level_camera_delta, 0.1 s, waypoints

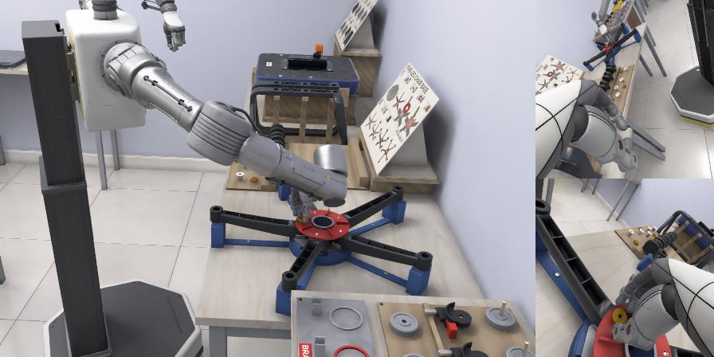R 119 737 1222, 1 100 1, -32 0 95, 25, tips 15 30 134, 26 72 136, 6 71 135, -12 46 61. L -360 527 2118, 0 100 0, -54 0 84, 4, tips 17 -36 122, 19 -66 124, 7 -47 80, -11 -43 71. Base. Camera 1620, 2 46 89, 100 -4 0

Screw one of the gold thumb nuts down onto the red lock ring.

R501500501499441501501t500500500i500500500m500500500r501499506 L500500500500500500499t500500500i500500500m500500500r500500500 B500500501
